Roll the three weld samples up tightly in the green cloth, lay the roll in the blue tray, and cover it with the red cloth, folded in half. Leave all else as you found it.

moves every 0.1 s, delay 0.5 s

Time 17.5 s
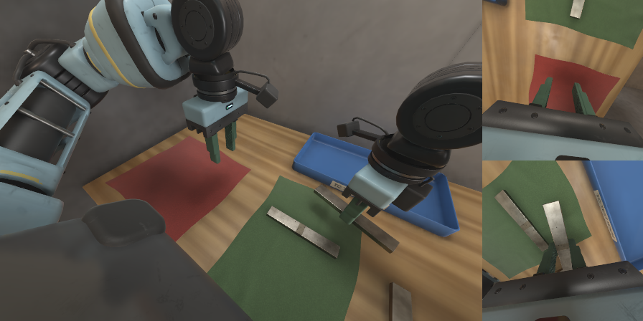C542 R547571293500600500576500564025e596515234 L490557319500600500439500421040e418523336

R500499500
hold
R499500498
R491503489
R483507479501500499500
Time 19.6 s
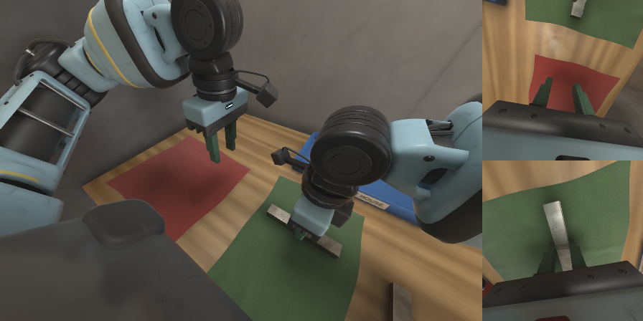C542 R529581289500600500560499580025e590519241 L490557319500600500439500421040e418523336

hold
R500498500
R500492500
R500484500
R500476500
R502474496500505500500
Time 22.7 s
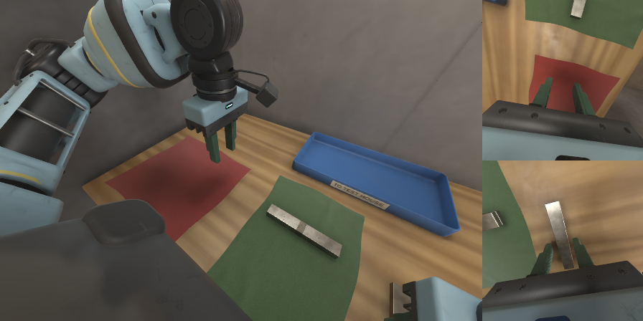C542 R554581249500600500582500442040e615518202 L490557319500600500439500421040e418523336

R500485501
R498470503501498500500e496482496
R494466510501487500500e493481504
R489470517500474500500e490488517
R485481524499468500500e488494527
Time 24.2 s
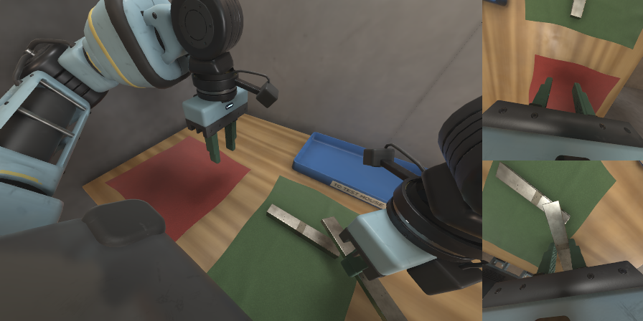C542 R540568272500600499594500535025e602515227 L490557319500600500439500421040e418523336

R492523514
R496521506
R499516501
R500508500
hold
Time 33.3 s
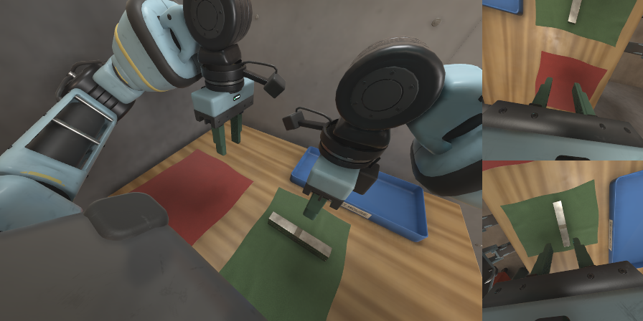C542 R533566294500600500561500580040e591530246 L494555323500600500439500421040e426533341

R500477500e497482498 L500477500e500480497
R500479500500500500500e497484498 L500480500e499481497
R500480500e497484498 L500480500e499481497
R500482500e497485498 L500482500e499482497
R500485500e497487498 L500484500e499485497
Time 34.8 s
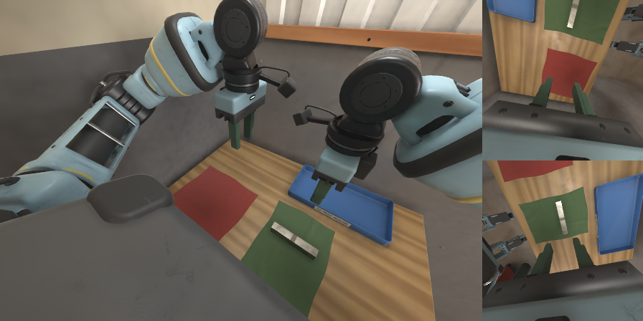C542 R541571304501600500561500580040e593541252 L501560333500600501439501421040e433539346

hold
hold
hold
hold
hold
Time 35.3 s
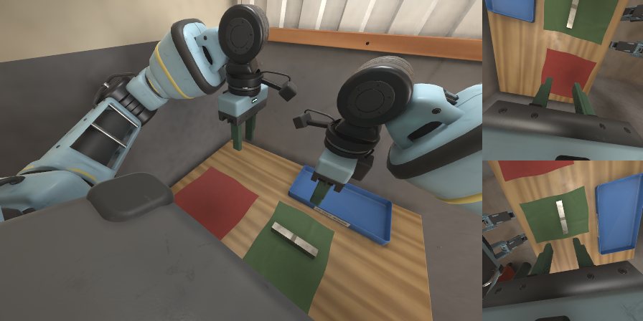C542 R541572304500600499561500580040e593542253 L502561334500600500439500421040e433540346

hold
Re497511502
Re494519504
Re494517504
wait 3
R507514503501500502485e510501492 L509514500499500499485e500500500
R515531507503500504500e521501484 L520530500498500497500e500499500
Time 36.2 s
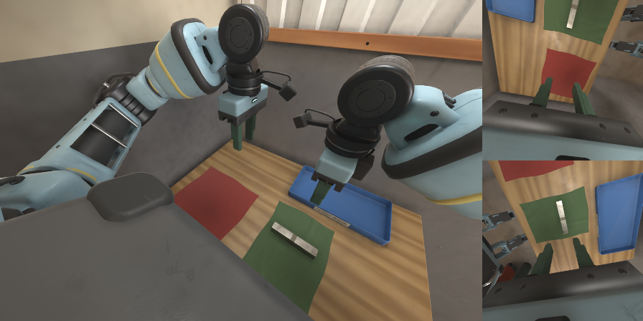C542 R541572304500600499561501580040e591548254 L502561334500600500439500421040e433540346

R524545509504500505500e527501478 L529545501497500496500e505506501
R527552510505500506500e525511477 L534551501497500495500e512518502
R529556512505500506500e521525477 L536556501497500495500e517526501
R528557512505500506500e514536479 L536557501496500495500e519529500
R528556511505500506500e510539479 L537558501496500494500e520533498
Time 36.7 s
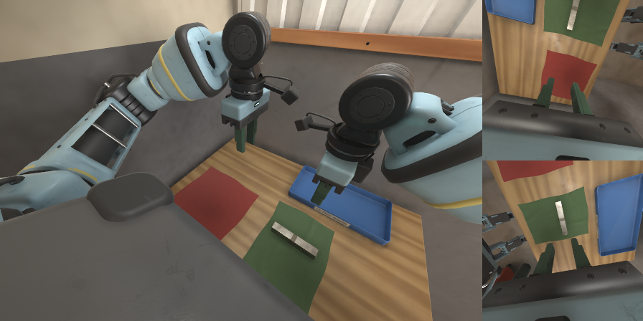C542 R544578305498600501561500579025e595549251 L506567333502600498439500421025e434540346

R526552511505500506500 L536557501497500494500e521535496
R523545509504500505500 L535555500497500494500
R519537508504500504500 L534552500497500495500
R514528506503500503500 L529546501497500496500
R511521504502500502500 L524539500498500496500
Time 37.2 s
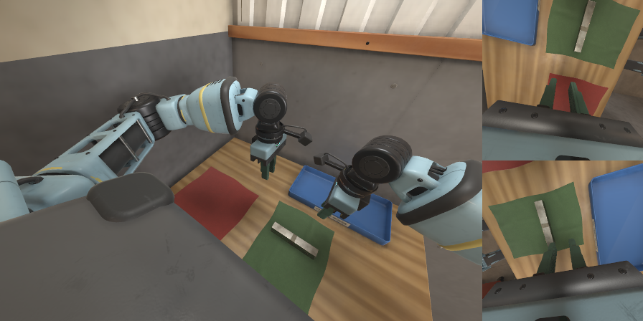C542 R559608311487599510561500580025e604562239 L525596333510599491439499421025e443553346

R506511503 L518529500499500496500
L514521500499500497500
R500499500 L508511501
hold
L500500500
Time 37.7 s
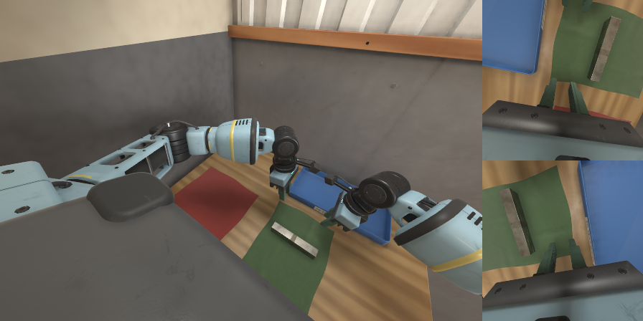C542 R568626315480597515560500580025e605572233 L541622333518597485439499421025e454568342

hold
R499502500 L500502500
R499513499 L503513498
R499524498500501500500 L505525495
R499525498 L504527495
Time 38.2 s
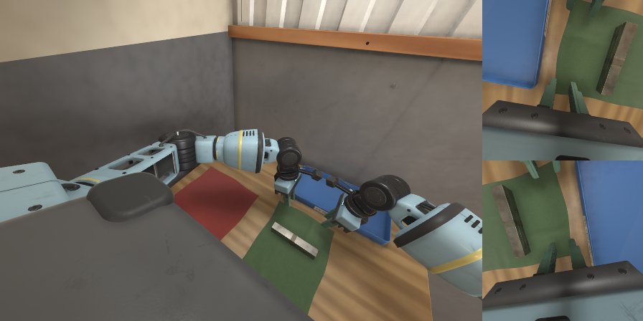C542 R569627315480597516560500580025e605573233 L545628333521597484439500421025e457571341

R500519499 L502520499e503506497
R499510499 L500511500
R500504499
hold
hold
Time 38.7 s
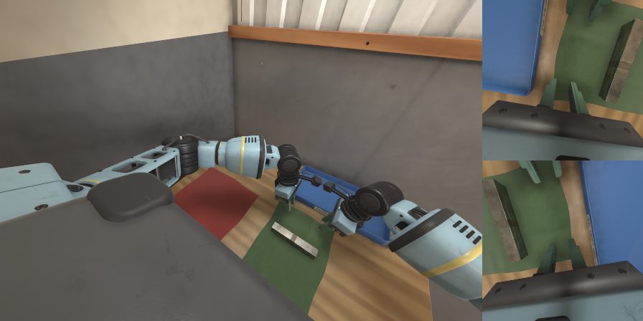C542 R568635315480597516561500579025e603577232 L546636332520597484439500421025e458575339

hold
R500501501 L500502499
R499503501 L500503499
R499504501 L500504499
R499504501
R499505501
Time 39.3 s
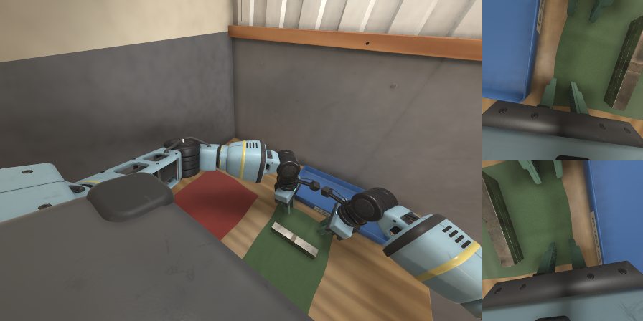C542 R568638314480597516561500579025e603578232 L546639332521597484439500421025e459576339

hold
hold
L501504499499501501500
hold
L500504499499500501500
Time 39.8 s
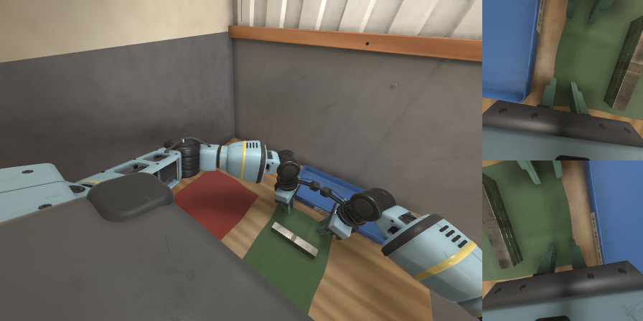C542 R568639315480597516561500579025e602579233 L547639332521597485439501421024e459576339

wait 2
L500505500
R499504500
R499504499500500501494 L499504499500500500494
R498504498 L498504498
R497504497500500500490 L497504497499500500490
R497504497 L497505497
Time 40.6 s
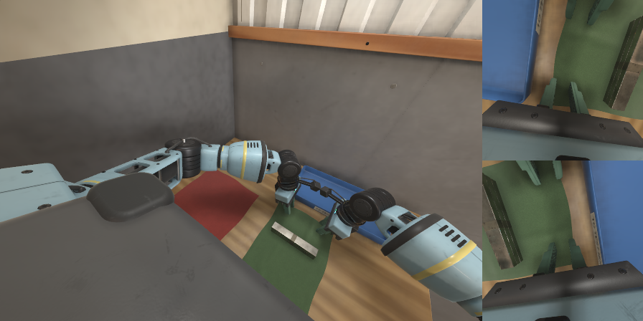C542 R568639315480597516561500579025e602579233 L547639332520597484439500421024e460576339

R498505497499500500496 L497505497499500501493
R497505496 L497505496
R497505496499500500495 L497505496500500501495
R497505496 L497505496
R498505496 L497505497
hold
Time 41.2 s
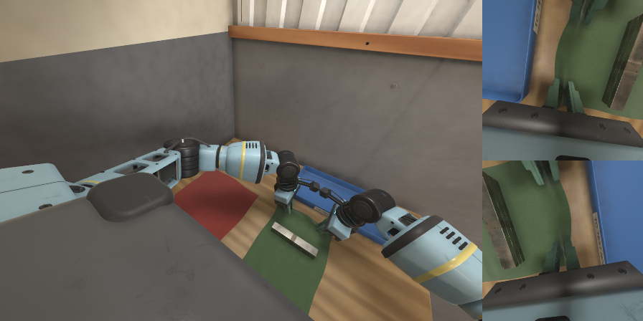C542 R567639314480597516561499579007e603579232 L546639331521596484439500421009e458576339

hold
hold
R499497495 L494496499
R497487492500500500500 L490487498
R494474490503500498500 L490474495503500498500
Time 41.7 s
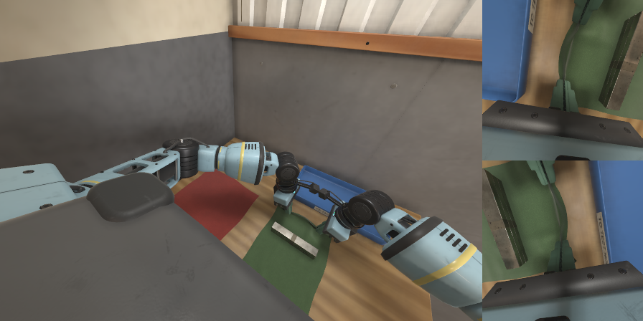C542 R566639313480597516561500579002e603579231 L545639330520597484439500421002e457576339

R491469485505500495500 L488469489507500495500
R487471479509500493500 L484470483510500493500
R483475474511500491500 L480474478512499492500
R481484471512500490500 L478483474513499491500
R480493470512500489500 L478492473514500491500
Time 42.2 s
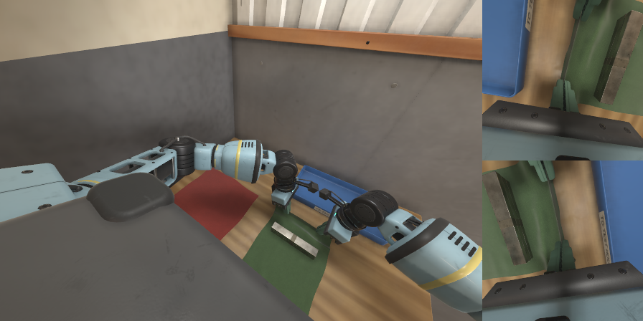C542 R564633310480596518561498579002e605577229 L542633328521597485438501421002e453574340

R481504471512500489500 L479503475514500491500
R483512475512501490500e498514491 L481512478513500491500
R487521480512501491500 L484521483512500491500
R491525486511500491500 L489525488512499492500e488520490
R497524493509500492500 L494523495511499493500
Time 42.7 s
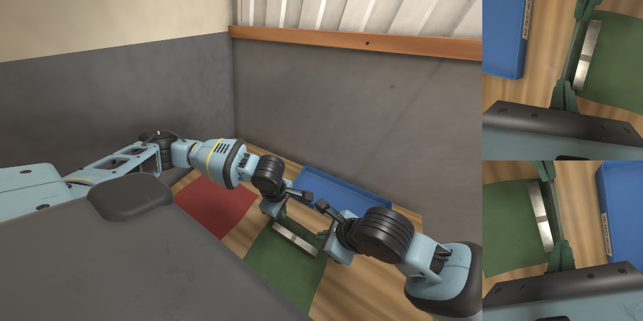C542 R555622297496592538559472576002e611577221 L532622315537593505441528424002e441572342

R501520498508500493500 L499518501509500494500
R503514501 L500513503
R503507501501500498514 L500507504
L500503504501499500500
R501502500
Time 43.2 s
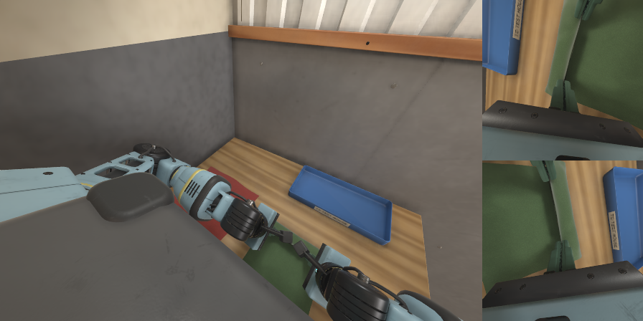C542 R548632289510582556552447567002e608586216 L526632307552582524448552433002e434582337

hold
R500500500
R498498497
R496496495500501500506
R494491493499500501500
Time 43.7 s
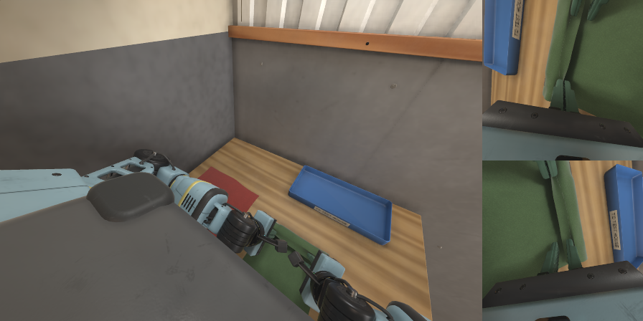C542 R549636289513579559550443565016e607588215 L526635308554579528450557435002e433584336

R493485493496500503529
R493481499490501506500
R493481507483502508500
R493487520477503509500
R493493529474503509500
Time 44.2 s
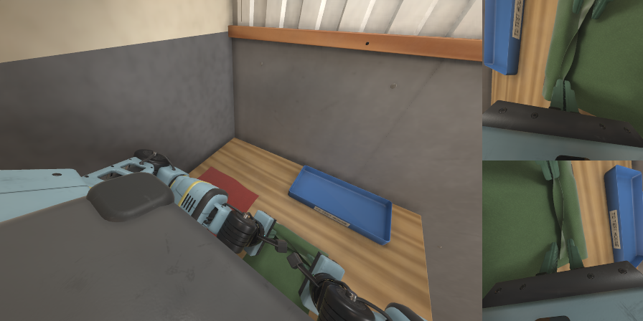C542 R547634287513580559551444565022e607588215 L526635308554579528450557435002e433584336

R493498532475502509500
R494503529477501509500
R496511518485501507500
R499517508493501504500
R500520502e497505500
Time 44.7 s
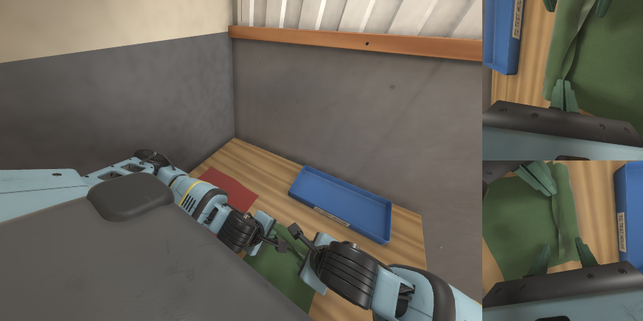C542 R544626294502595530559475577048e603581230 L526635308554579528450557435002e433584336

R499520501
R499518501500500500500
R499515501
R500509500
R499503500
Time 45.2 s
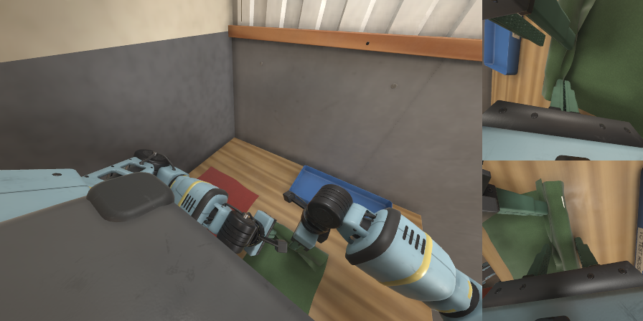C542 R542632303491599506562501579048e595581239 L526635308554579528450557435002e433584336

hold
hold
hold
R500500500500500500490
R500500500500500500490
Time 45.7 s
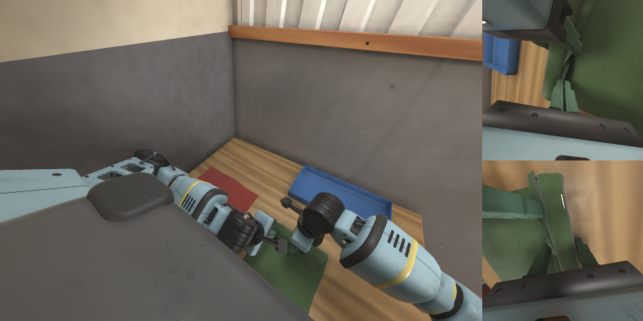C542 R541638303491599506562501579048e594583239 L526635308554579528450557435002e433584336

R500500500500500500490
R500500500500500500490
R500500500500500500490
R499501499500499500490
R499501499500499500490
R499501499500500500490
R499501499500500500490 L500502501500500500514
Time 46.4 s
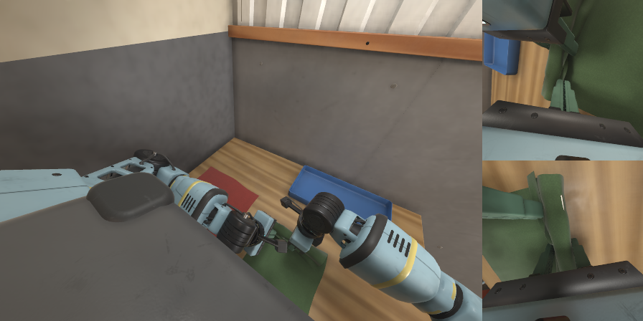C542 R542638303492599506562500579031e594583239 L526635308554579528450557435002e433584336

hold
hold
L501499502500499500500
hold
L499497499
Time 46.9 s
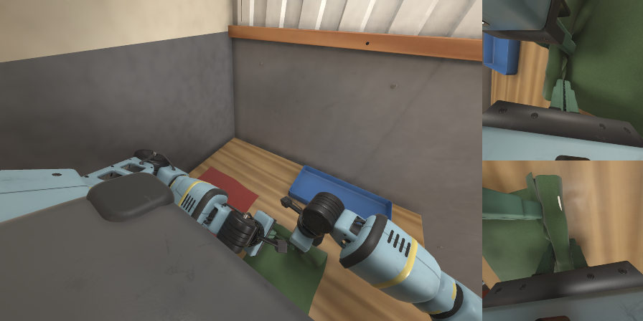C542 R542638303492599507562500578028e594583239 L526636307554579527449557435011e432584336

R499501499501498500500 L497495496500500500507
R499500499505498496500 L495489494499500501500
R499499499510499493500 L493484493496500504524
R500498499512500492500 L491481498490499510500
R500498499512500492500 L490481504484498516500
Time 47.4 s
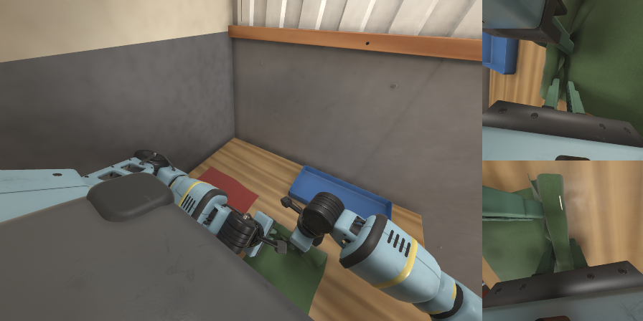C542 R542638303492599506562500578028e594583239 L525635307554580527449556435015e432584336

R500498499510500492500 L494486510479499518500
R499499499508500493500 L500491513477499518500
R499499499508500494500 L505494515475499519500
R499499499509500493500 L510497514473500520500
R499499499509500493500 L514500512472500520500
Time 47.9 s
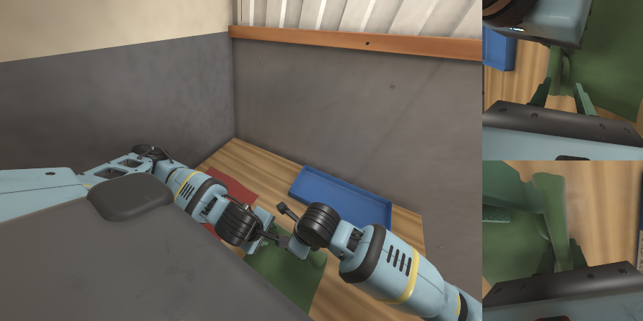C542 R541637303504597523560479577027e595584237 L521627306542589516444540428044e434578339

R499499499509500493500 L516502507473500519500
R499499499509500494500 L516504502475500518500
R499498499508500494500 L516505500477500518500
R499499499508500494500e498500503 L515507498479500517500
R499499499509500493500 L514508496481500516500
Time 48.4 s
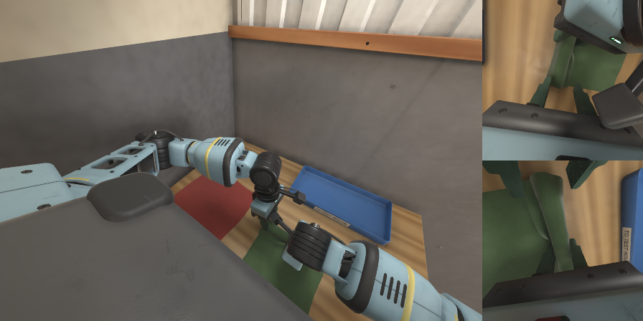C542 R541637302517591539556459572027e595585236 L525625313507596473440482422044e445571342

R499499499510500492500 L509510493486500512500
R499499499511500492500 L503512487493500506500
R499500499509500494500 L498514485
L496514486
L496511491
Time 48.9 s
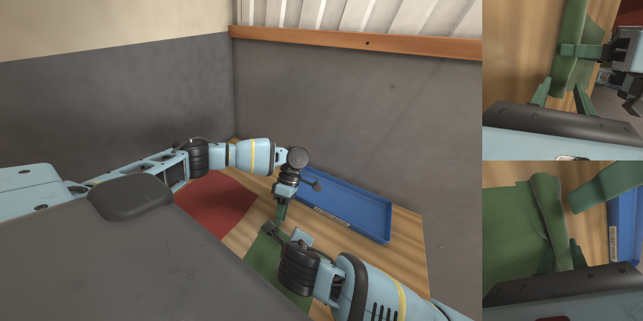C542 R540636302528580553550441564027e594586237 L533627313477574436454434440044e470576335

R500501501500500500500 L498507495
L499504498500500500490
L499503498500500500490
L500502499500500500490
L500501500500500500490
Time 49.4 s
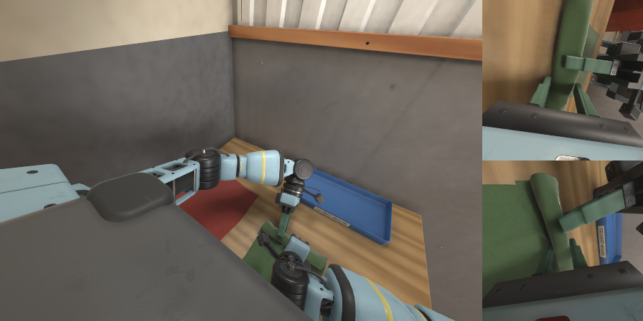C542 R540635301535571562544430556027e592587237 L533634306474568432457428445044e473581332

L500501499500500500490
L500501499500500500490
L500501500500500500490
hold
hold
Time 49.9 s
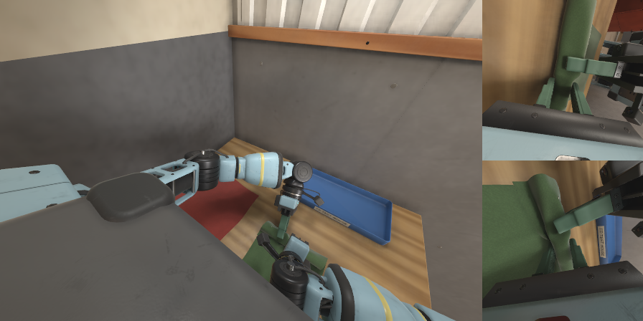C542 R540635301535571561544430556027e592587237 L533634306474569432457429444031e472581332

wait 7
R500501501500500500510
R501500501500500500506
R500501499
R499501497
R497495494500500500504
R496489489500500500508 L499502499501501499500
R497484484 L499503498509501493500
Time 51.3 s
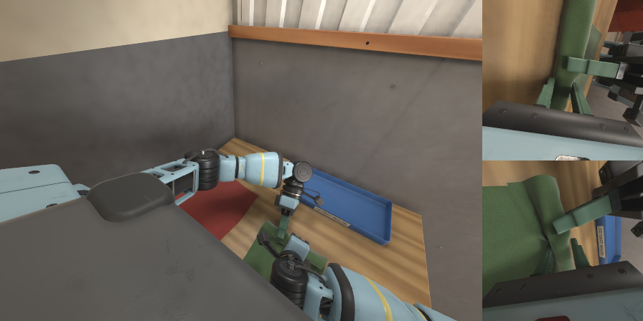C542 R540634302535570562544429556036e592587238 L533634306474569432457429444031e472581332

R501483481499500502500 L498504498517500487500
R507488482492498510500e521490485 L498505498521500484500
R513494484484496518500 L498506499521500484500
R516496489480496522500 L499507499521500484500
R515497492479497523500 L499508500521500484500e477495507
